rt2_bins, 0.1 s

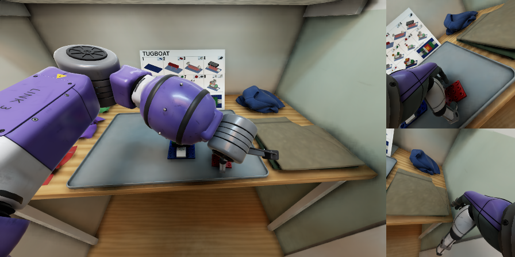R 513 -335 165, 0 0 -100, 99 -14 0, 96, tips 15 -12 123, 21 106 124, 4 106 125, -13 107 122. L 489 36 13, 0 0 -100, -97 -24 0, 34, tips 15 -13 110, 15 -81 111, 6 -44 74, -10 -40 66. Base. Head 21 39. Camera 205 30 368, 72 27 -63, 35 -94 0

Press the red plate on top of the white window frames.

0 128 128 128 128 128 128 0 128 128 128 128 128 128 128 128 128 128 128 128 128 128 126 128 128 128 165 128 128 128 128 128 128 128 128 128 128 128 128 128 128 128 128 128
